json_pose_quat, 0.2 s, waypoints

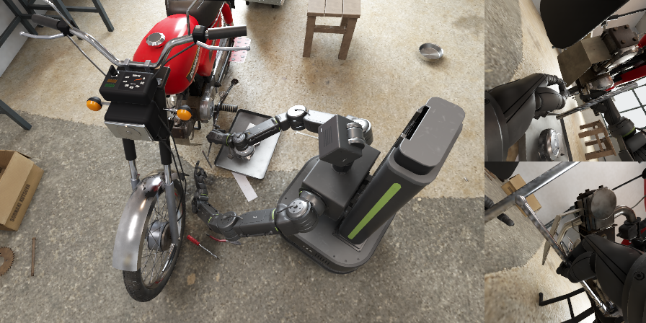R 691 69 238, 63 1 -78, 71 39 58, 0, tips 8 36 102, 16 30 100, 5 38 53, -8 36 47, -18 35 43. L 616 184 205, 1 -95 31, -98 6 19, 0, tips 27 -66 79, 24 -93 102, 4 -33 54, -8 -32 49, -18 -31 46. Base. Camera -34 563 1551, 34 -33 -88, -79 -61 -7
{"right": {"position": [0.691, 0.069, 0.238], "rotation": [0.276, 0.519, 0.787, 0.188], "gripper": 0.000, "thumb": [0.008, 0.036, 0.102], "index": [0.016, 0.030, 0.100], "middle": [0.005, 0.038, 0.053], "ring": [-0.008, 0.036, 0.047], "little": [-0.018, 0.035, 0.043]}, "left": {"position": [0.616, 0.184, 0.205], "rotation": [0.626, 0.457, -0.370, 0.513], "gripper": 0.000, "thumb": [0.027, -0.066, 0.079], "index": [0.024, -0.093, 0.102], "middle": [0.004, -0.033, 0.054], "ring": [-0.008, -0.032, 0.049], "little": [-0.018, -0.031, 0.046]}, "base": [0.000, 0.000, 0.000]}

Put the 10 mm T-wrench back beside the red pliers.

{"right": {"position": [0.691, 0.069, 0.239], "rotation": [0.276, 0.518, 0.787, 0.188], "thumb": [0.017, 0.039, 0.102], "index": [0.016, 0.029, 0.100], "middle": [0.005, 0.037, 0.053], "ring": [-0.008, 0.037, 0.047], "little": [-0.018, 0.035, 0.044]}, "left": {"position": [0.627, 0.186, 0.206], "rotation": [0.645, 0.438, -0.362, 0.512], "ring": [-0.008, -0.032, 0.050], "little": [-0.018, -0.031, 0.047]}}
